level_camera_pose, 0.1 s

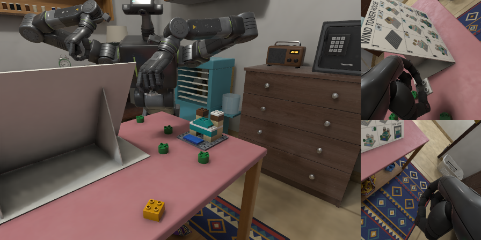R -410 84 879, 0 100 1, -53 1 -85, 0, tips 17 41 104, 20 53 107, 6 45 62, -10 44 56, -22 42 50. L -94 166 671, 0 100 0, 64 0 77, 8, tips 18 -31 107, 19 -62 108, 6 -45 63, -10 -43 56, -22 -42 51. Base. Camera 317, 0 36 93, 100 0 0
R398521470500600501447501415000t500500500i500500500m500500500r500500500l500500500 L476541418500600500564500577008t500500500i500500500m500500500r500500500l500500500 B500500500

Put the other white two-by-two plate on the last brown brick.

R398521470500600500447500415000t500497501i500501501m500499503r500498502l501498502 L493540419500600500567500574000t501490496i501509495
